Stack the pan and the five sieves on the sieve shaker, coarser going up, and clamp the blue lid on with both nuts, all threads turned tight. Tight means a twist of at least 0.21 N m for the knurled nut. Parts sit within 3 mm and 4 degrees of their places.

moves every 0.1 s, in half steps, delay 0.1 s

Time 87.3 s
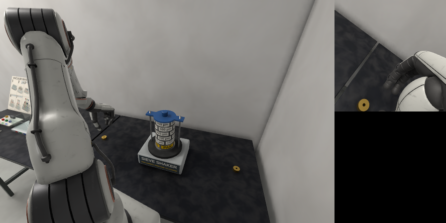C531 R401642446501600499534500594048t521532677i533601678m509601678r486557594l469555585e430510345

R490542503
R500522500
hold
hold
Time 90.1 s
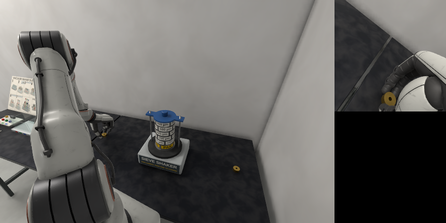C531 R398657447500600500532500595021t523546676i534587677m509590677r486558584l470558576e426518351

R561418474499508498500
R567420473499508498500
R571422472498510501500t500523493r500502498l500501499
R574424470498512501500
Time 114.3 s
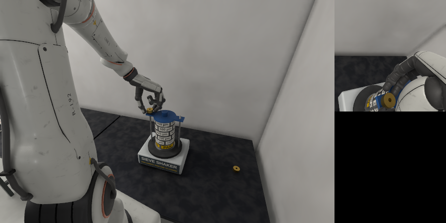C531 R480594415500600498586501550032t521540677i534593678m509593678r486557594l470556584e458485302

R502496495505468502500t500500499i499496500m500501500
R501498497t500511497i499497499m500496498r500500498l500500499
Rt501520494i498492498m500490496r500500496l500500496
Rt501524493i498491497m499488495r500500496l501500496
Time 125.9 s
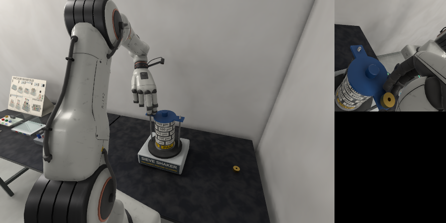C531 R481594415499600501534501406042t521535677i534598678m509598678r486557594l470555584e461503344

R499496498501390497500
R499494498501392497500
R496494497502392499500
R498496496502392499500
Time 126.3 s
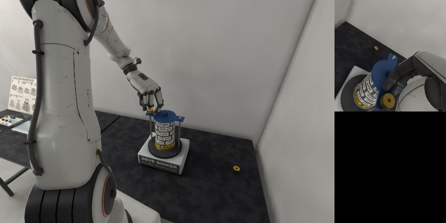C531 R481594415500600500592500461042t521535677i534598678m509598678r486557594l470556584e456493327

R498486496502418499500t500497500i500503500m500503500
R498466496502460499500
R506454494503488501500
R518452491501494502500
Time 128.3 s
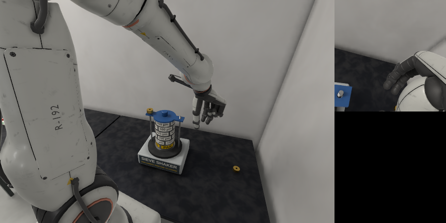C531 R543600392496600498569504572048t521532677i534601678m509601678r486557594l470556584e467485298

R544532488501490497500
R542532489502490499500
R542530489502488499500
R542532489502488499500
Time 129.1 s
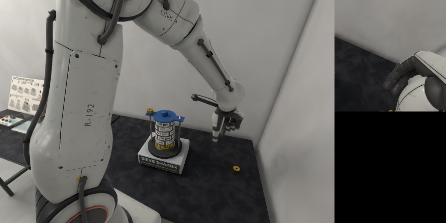C531 R562615388497600497555504583048t521532677i534601678m509601678r486557594l470556584e484490309

R556550486502486499500
R561556486503484496500
R565564486503482496500
R569570484504482498500
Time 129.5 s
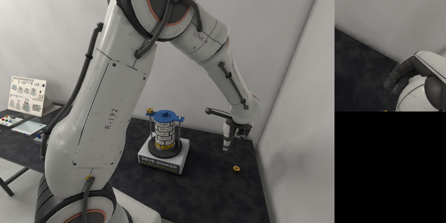C531 R575627386498600498546503589048t521532677i534601678m509601678r486557594l470556584e498497313

R563576487504482498500
R553578488503486496500
R537572489503490496500
R517558493
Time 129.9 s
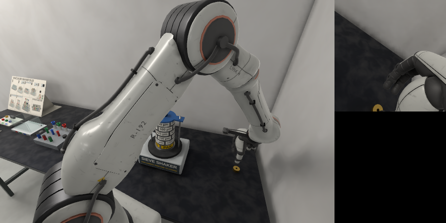C531 R589644383499600499534501594048t521532677i534601678m509601678r486557594l470556584e515510317

R504536498
hold
hold
R497496499
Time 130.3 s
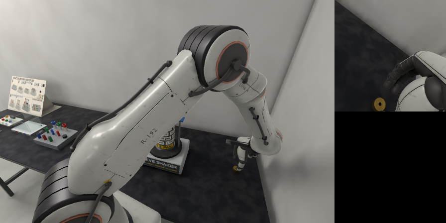C531 R592653382499600500532500595048t521532677i534601678m509601678r486557594l470556584e521516319

hold
hold
R497498499
R494498501
hold
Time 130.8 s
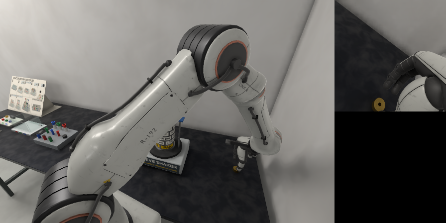C531 R592653382500600500532500595048t521532677i534601678m509601678r486557594l470556584e521516319

hold
hold
R496514497
R496530497t500503500i500498500m500498500
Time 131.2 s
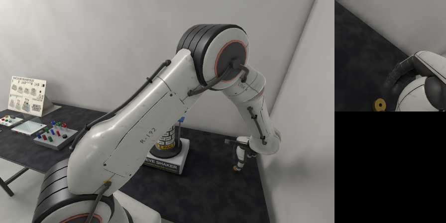C531 R592653383500600500532500595048t521532677i534601678m509601678r486557594l470556584e520516319

R496538497t500506499i499498500m500497499l500500499
R497538499t500504500l501500500
R497530499t500507500i500494500m500493500
R497522499t500510500i500488500m500489500l500500501
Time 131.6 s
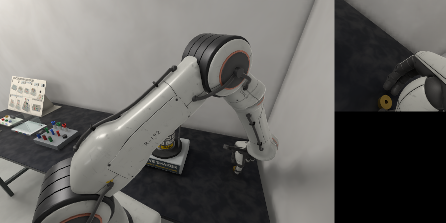C531 R591661383500600500532500595041t521536676i533599678m509599678r486557594l470556584e524520320

Rt500511500i500488500m500488500
Rt500503500i500495500m500497500
R499498498t501509497i499499499m500497498r500500498l501500498
Rt502519493i499496497m500492495r500500496l501501496
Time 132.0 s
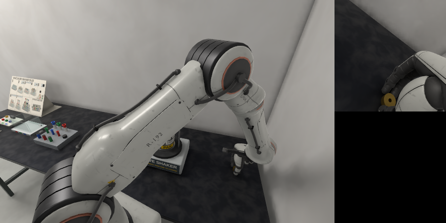C531 R591664383500600500532500595025t521543677i533587678m509590679r486557594l469556585e525522321

Rt502525491i498492496m499488494r500500496
Rt501522493i499491497r500500496l501501496
R497494499t499515496i499493499m500488496r500500496l501501497
R497478499t499513496m500489496r500500496l501501497
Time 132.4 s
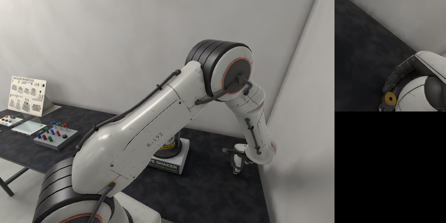C531 R591664382500600500532500595021t523547675i533588677m508591678r486557589l470557581e525522321

R496458500i499494498r500501496l500501497
R484434504500502500500t499516495m500489496r500501496l500500497
R468418508500506500500r500501496l500501497
R455410510500508500500t499519494i499494498m500488495r499501496l500501497
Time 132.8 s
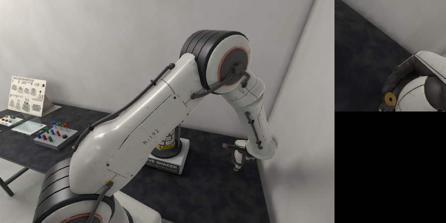C531 R590656383500600500532500595021t523546676i533586677m508591678r486558584l470558576e521516319

R446410513500510500500t500522493i499492498m499486495l500501497
R440410516498510501500t500523493r499502498l500501498
R438414515498510501500t500523492m500485494
R436416516499512503500i499491497r500502499
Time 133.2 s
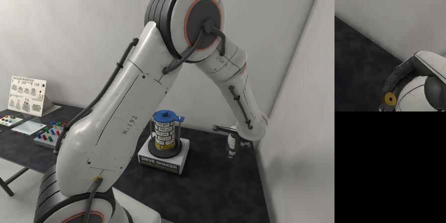C531 R579637386501600500539499592021t522547676i533586677m508591678r486559580l469559573e505502316

R435422514499512503500
R439428514498512501500
R446436513498512501500
R452446512499510503500
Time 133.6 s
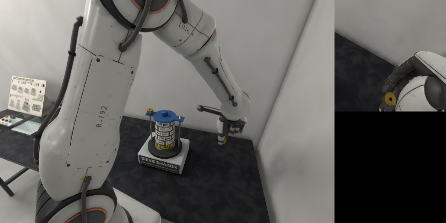C531 R565619389501600500548499588020t523547676i534586677m509591678r486560580l469559572e488492310

R454450511499510503500
R457456509498510501500
R460458510500510500500
R464464508500510500500
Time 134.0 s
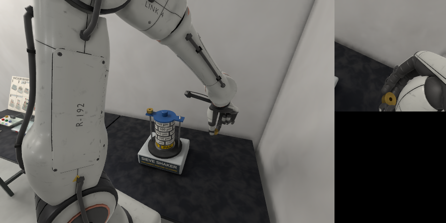C531 R556608392501600500555500583020t523547676i534586677m509591678r486560580l469559572e476487305

R466466509499510503500
R464468510499510503500
R464470508498512501500t499522493i498492498m499484494
R464470508500512500500
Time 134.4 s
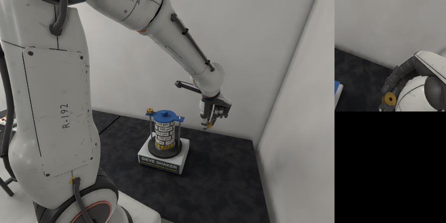C531 R548601394500600500562500579020t523547676i534586677m509591678r486560580l469559572e469485300

R462468509500512500500
R460466510500514500500
R455466510498516501500
R450464513498516501500
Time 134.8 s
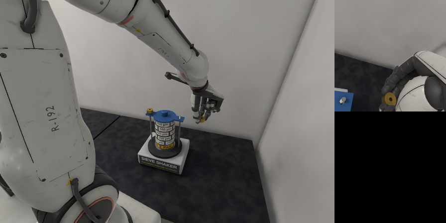C531 R539594396501600501570499572021t522546676i533586677m509591678r486560580l469559572e463484295

R442462515500518500500
R434460517500522500500
R431464519499524503500
R439474517499520503500
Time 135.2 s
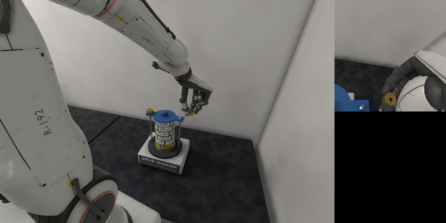C531 R527586399501600501579499561021t522546676i533586677m509591678r486560580l469559572e459484289

R452486512498514501500
R476496506
R494500501499502503500
hold
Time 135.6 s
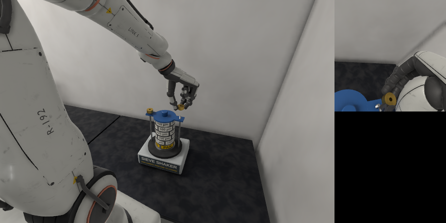C531 R516582402501600500586499551021t522546676i533586677m509591678r486560580l469559572e458484288

hold
hold
hold
hold
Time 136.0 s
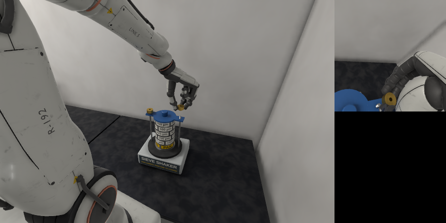C531 R516583402500600500586500551021t522546676i533586677m509591678r486560580l469559572e459484289

R502500499
hold
R501500497
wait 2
R500516500t498522493i499493498m499484493
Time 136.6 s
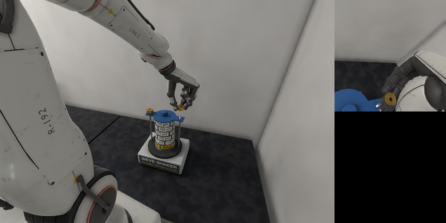C531 R516583402500600500586500551021t522546676i533586677m509591678r486560580l469559572e459484289

R501532502
R501534502
R500524500
R501520497
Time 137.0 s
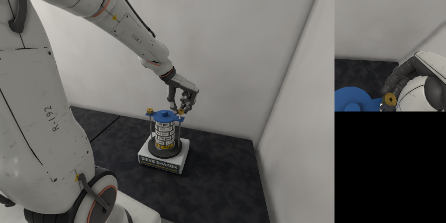C531 R517589403500600500586500551021t521546676i534585677m509591678r486560580l469559572e460484291

R501516497
R501514497
R499512498
hold
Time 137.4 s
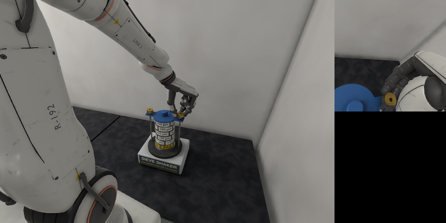C531 R516593403500600500586500551021t521546676i534585677m509591678r486560580l469559572e460484293

Rt500524492i499495498
R501502497
hold
R501502497500506500500
R503502496500538500500
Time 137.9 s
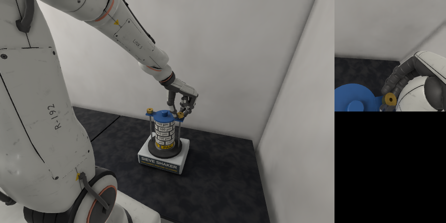C531 R516593403500600500586500551021t521546676i534585677m509591677r486560580l469559572e460484293

R504502498498572501500
R504502498497592499500
R503500496497598499500
R502500495497602499500
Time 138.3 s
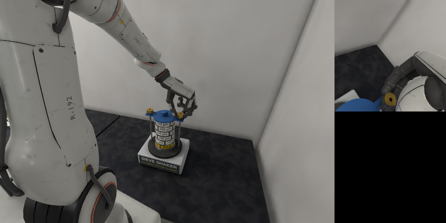C531 R517593403500600501600500499021t521546676i534585677m509591678r486560580l469559572e462485304

R502500495498608501500
R501500493496606502500
R500500491496606502500
R500500491498608501500
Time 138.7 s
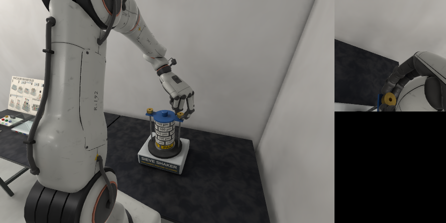C531 R518593403501600501567500426021t522546676i534585677m509590677r486560580l469559572e467492326

R498498492499608503500
R495498491499608503500
R495498491499606503500
R494498492500606504500
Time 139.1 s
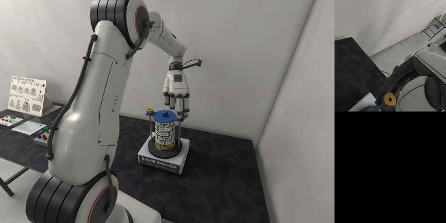C531 R518593402502600500491501400021t523545676i534585677m509590677r486560580l469559572e477503341

R494498492500606504500
R493496495502596504500t498515496i499497499m500491497
R493496495501576502500t500503500i500499500m500499500
R494496497502540504500t500499500i500501500m500501500
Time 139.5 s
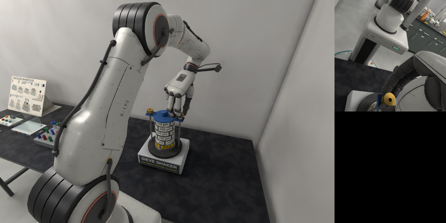C531 R518593401501600499425500433021t522545676i534585677m509590678r486560580l469559572e488506341

R495498498504494503500t500500499i500502500m500502500
R495498498503452501500t500500499i500503500m500503500
R497498499503420501500t500500499i500503500m500503500
R498500501501400502500t498497500i500506501m500504500r500499502l501498503
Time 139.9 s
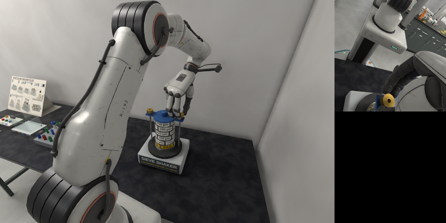C531 R518593401500600500435500424028t524540677i534587677m509592678r486560580l469559572e488506341

R498500501500392500500t497497500i500506501r500499505l501497504
R500498500499390498500t497496500i500505501r500496507l501497508
R500496500499390498500t499499500i500503500r500498508
R500496500499388498500i500502500r500500506l500500505
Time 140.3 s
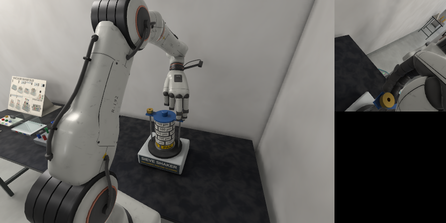C531 R517593401499600501509501400037t521537677i534594678m509595678r486557586l470556579e478503341

R499496498501388497500r500501505l500500502
R499496498502390499500r500500503l500500502
R497496499502388499500r500500503l501500502
R497496499502392499500r500499502l501500502
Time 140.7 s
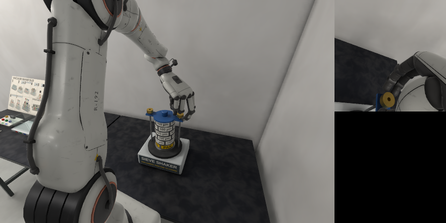C531 R517593402499600500580501440037t521537677i534595678m509596678r486558592l469556583e468493327

R497496499502394499500
R496496497502398499500t500503500i500498500m500498500
R496496497504404498500t500508500i500493500m500492500
R496496497504404500500t500502500i499500500m500499500
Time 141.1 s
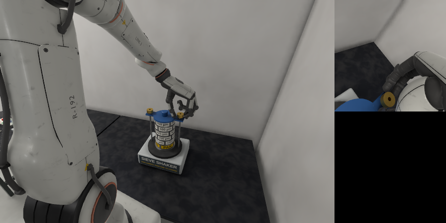C531 R517593402499600499599501513034t521539677i534594678m509594678r486557594l470556584e463486305

R498496496504430500500t501511497i499496499m500495498r500501497l500500498
R499494498504470498500t500503500i500497500m501500500r499500500l500500501
Rt500498501i501497501m500501501r500500501
Rt500501500i500501500m500499500r500500501l500500501
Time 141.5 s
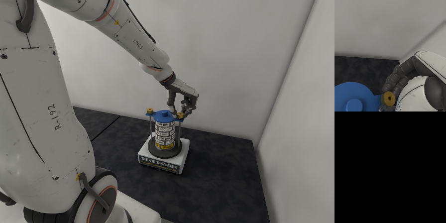C531 R517593402500600499586500551026t522544676i534590678m509591678r486557593l470556584e460484293

Rt501513496i499497498m499493497r500501497l501500497
R499500498501526502500t502523492i498491496m499489495r500500496
R502500499500564500500t502524492i499490497m499489495r500500496l501501496
R503498501499588498500t502523492i499489497m500488496r500500496l501501496
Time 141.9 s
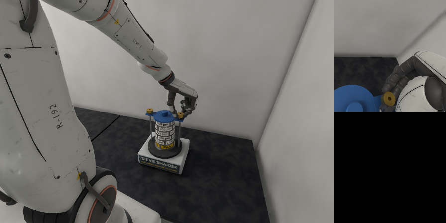C531 R517593402499600500592500538022t522546675i533589677m508590677r486557591l470556582e460484294

R503498501499596498500r500500496
R504498500497600499500i498490497r500501496l500501497
R504498498497604499500r500501496l500501497
R505498497498606501500
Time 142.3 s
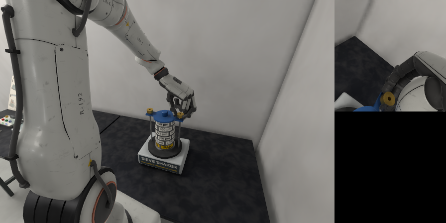C531 R517593402500600501594500466022t522546676i534588677m509589677r486558586l470558577e464487312

R504498495498610501500r499501496l500501497
R503498494496610502500
R503498494496610502500t502524492r499501497l500501497
R501498493499608503500
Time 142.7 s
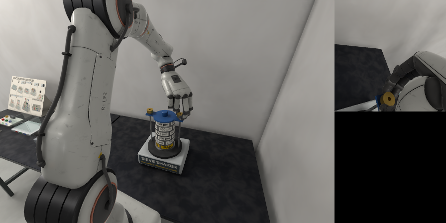C531 R517593402501600500538500408022t522545676i533588677m509589677r486559582l469559574e471497334

R501498493501608502500r500502498
R501498493501606502500
R498498492499608503500
R498498492500600504500t501519494i499493498m500493497
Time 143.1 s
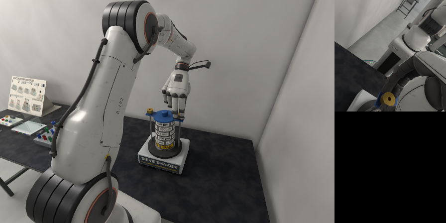C531 R518593402502600500458501409022t522545676i533588677m509589677r486560580l469559572e482505343

R496498493502580504500t500507498i500498499m500498499
R496496493501556502500t500499500i500501500m500501500r500499500
R497496495501510502500i500502500m500501500
R498498496504466503500t501500500i500503501m500502500
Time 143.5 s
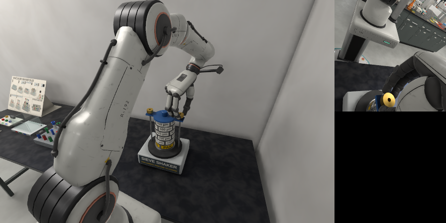C531 R518593401501600499419500442026t520542676i533588677m509589677r486560580l469559572e489506340

R499500498503430501500t501500499i500504500m500503500
R500500500500406500500t500499499m500504500
R496500502500394500500i500501500
R498498501500392500500t500499500
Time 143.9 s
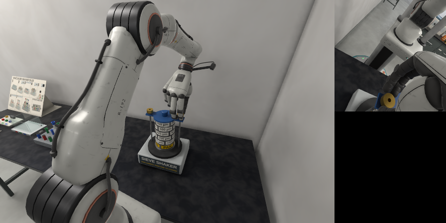C531 R518593401500600501464501407031t522540676i533592677m509593677r486559580l469559572e485506342

R500496500499392498500
R500498500499392498500r500500501l500499501
R499498498499392498500t500499500i500502500m500501500r500500505l501498505
R499498498499392498500t500498501i500503501m500501501r500499505l500498504
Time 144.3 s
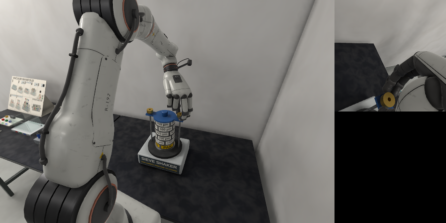C531 R518593402499600501543501410032t522539676i533591677m509594677r486559580l469559573e473499336

R497496499501388497500i500503501m500501501r500498509l501498508
R497496499502390499500i500502501l500499505
R496496497502394499500i500501500r500499506l500500504
R498498496502398499500t500502500i500499500m500498500r500500505l501499504
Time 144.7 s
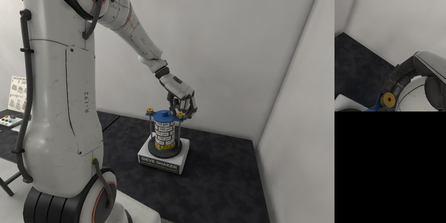C531 R517593402499600499596500471036t522537677i534595678m509595678r486557590l469556581e465489318

R496498497503404501500t500506500i500495500m500495500
R496498497503406501500m500495500
R498496496504422500500t499505500i500495500m500494500
R500496496504460500500t499504500i500494500m500499500
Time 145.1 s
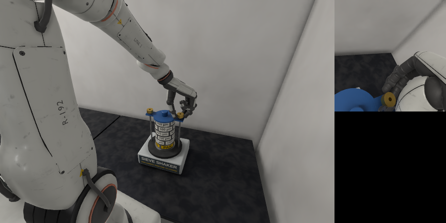C531 R517594402500600498591501542027t522542677i534591678m509591678r486557594l470555584e461485298

Rt500503499i500498500m500498499r500500499
R500498500t501513496i499494498m499493497r500501497l500501498
Rt502519494i498492497m499490496r500500496l501501496
R500498500502516499500r500500496
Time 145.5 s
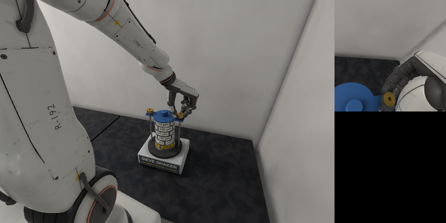C531 R517593402500600500586500551023t522544676i534588678m509590678r486558592l470556583e460484293

R502498499500552500500t502519494i499492497m500490496r500500496l501501496
R502498499500582500500t502520494i499491497m500489496r500500496l501501496
R503498501499594498500t501522493i499489496m500488495r500500496
R503496501497600499500t502526491i498488496m500486494r499501496l500501497
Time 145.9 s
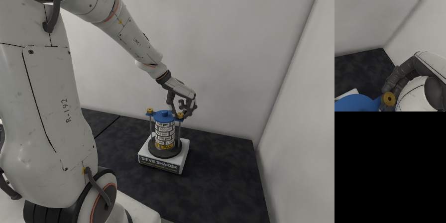C531 R517593402500600501600500510022t522545676i534588678m509589678r486557587l470557578e462485300

R504496498497604499500r499501496l500500497
R504496498497606499500r500501496l500501497
R504496498498606501500r500501496l500501497
R504496495498608501500
